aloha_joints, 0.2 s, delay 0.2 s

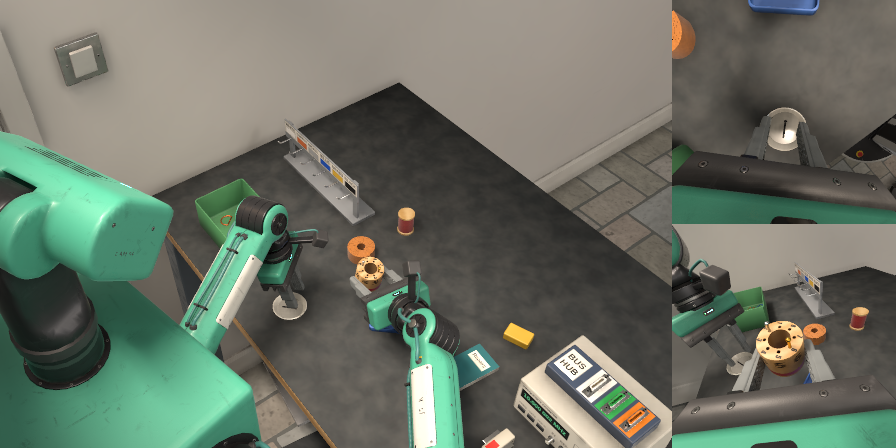R joints 28 13 -44 85 -103 38 -51, 620 100 129, 31 90 -31, 94 -33 0, 49. L joints 13 -10 11 103 0 -108 109, 544 225 50, 13 -18 -97, -88 -47 -3, 34. Torso joints 794. Camera -70 -477 1210, 50 48 -72, 68 -74 -2
[0.221, -0.170, 0.185, 1.804, 0.000, -1.890, 1.896, 0.31, 0.493, 0.221, -0.768, 1.484, -1.805, 0.672, -0.896, 0.44, 0.794]

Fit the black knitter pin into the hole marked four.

[0.229, -0.179, 0.194, 1.782, -0.016, -1.895, 1.935, 0.30, 0.493, 0.221, -0.768, 1.483, -1.804, 0.672, -0.898, 0.35, 0.795]
